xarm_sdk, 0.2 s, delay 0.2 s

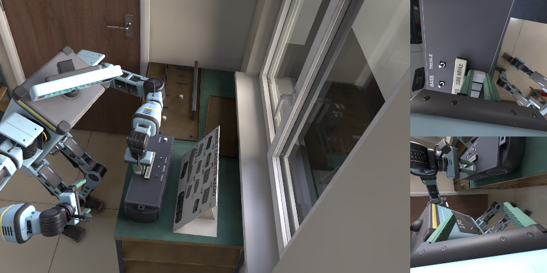R 393 -327 233, -5 85 -52, 37 -47 -80, 108. L 484 -67 131, 0 0 -100, -96 -27 0, 23. Base. Camera 939 -900 1461, -15 65 -75, 92 36 13
right.set_servo_cartesian([393.2, -327.0, 232.5, -123.0, -17.0, 14.0])
right.set_gripper_position(836)
left.set_servo_cartesian([483.8, -67.5, 131.2, -179.8, 0.2, -74.6])
left.set_gripper_position(181)
base.move(0.0, 0.0, 0.0)

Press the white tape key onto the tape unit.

right.set_servo_cartesian([393.7, -327.2, 232.3, -123.0, -16.9, 14.0])
left.set_servo_cartesian([483.8, -67.5, 131.2, -179.9, 0.2, -74.7])
left.set_gripper_position(259)
base.move(0.1, 0.0, 0.0)
